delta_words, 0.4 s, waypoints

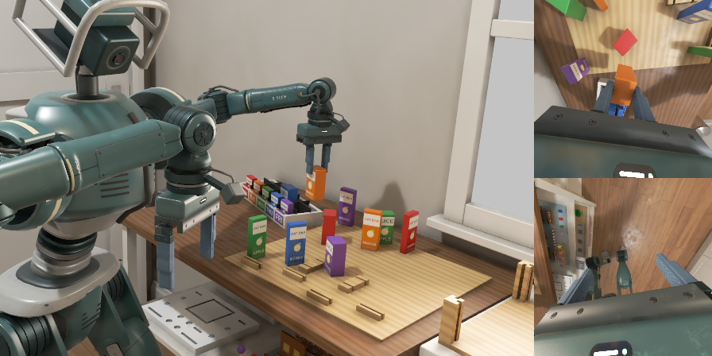R -101 405 866, 0 100 0, -39 0 -92, 110. L 153 453 1595, 0 100 0, -91 0 -42, 33. Base. Camera 647, 1 29 96, 100 -4 0

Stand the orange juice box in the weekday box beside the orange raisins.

R up 1 tipaway 0 L left 58 down 1 away 135 ccw 1 close 2 B500500500
